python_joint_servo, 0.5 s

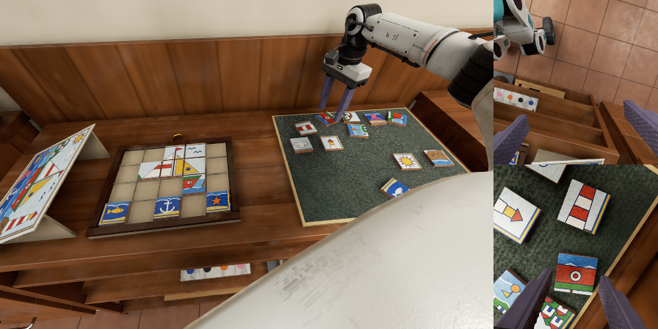R joints 85 62 -86 54 -92 88 -97, 506 -569 46, 0 0 -100, 100 -2 0, 63. L joints 168 77 -128 121 -56 115 -134, 280 359 284, 0 0 -100, 0 100 0, 128. Torso joints 361. Base. Head -30 50. Camera 137 -38 466, 56 -32 -77, -50 -87 0
right.servo_j([1.484, 1.085, -1.500, 0.943, -1.601, 1.542, -1.692])
right.gripper.move(0.063)
left.servo_j([2.930, 1.342, -2.239, 2.106, -0.981, 2.000, -2.343])
left.gripper.move(0.128)
torso.move(0.361)
base.move(0.000, 0.000, 0.000)
head.move(-0.522, 0.871)

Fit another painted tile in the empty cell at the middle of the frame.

right.servo_j([1.458, 1.083, -1.500, 0.941, -1.596, 1.516, -1.694])
head.move(-0.519, 0.870)
